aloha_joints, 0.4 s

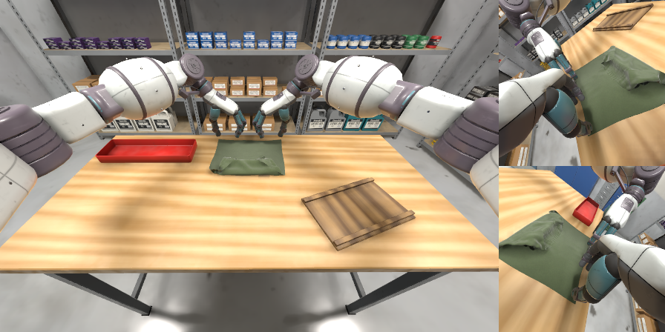R joints 123 31 -85 67 117 -71 -60, 886 -88 47, 0 0 -100, 0 100 0, 56, tips 21 20 153, 30 96 155, 6 96 154. L joints 121 31 -80 67 114 -73 -59, 888 89 48, 1 0 -100, 0 100 0, 57, tips 21 -19 153, 30 -97 155, 6 -96 154. Torso joints 274. Base. Head 0 42. Camera 263 0 429, 74 0 -67, 0 -100 0
[2.106, 0.543, -1.404, 1.165, 1.983, -1.275, -1.025, 0.48, 0.021, -0.019, 0.153, 0.030, -0.097, 0.155, 0.006, -0.096, 0.154, 2.145, 0.548, -1.482, 1.168, 2.047, -1.241, -1.040, 0.47, 0.021, 0.020, 0.153, 0.030, 0.096, 0.155, 0.006, 0.096, 0.154, 0.274, 0.000, 0.000, 0.000, 0.002, 0.737]

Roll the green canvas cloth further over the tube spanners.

[2.100, 0.543, -1.404, 1.167, 1.982, -1.271, -1.027, 0.48, 0.022, -0.019, 0.153, 0.030, -0.097, 0.154, 0.006, -0.096, 0.154, 2.146, 0.548, -1.497, 1.167, 2.059, -1.231, -1.047, 0.47, 0.021, 0.019, 0.153, 0.030, 0.097, 0.155, 0.006, 0.096, 0.155, 0.275, 0.000, 0.000, 0.000, 0.001, 0.736]
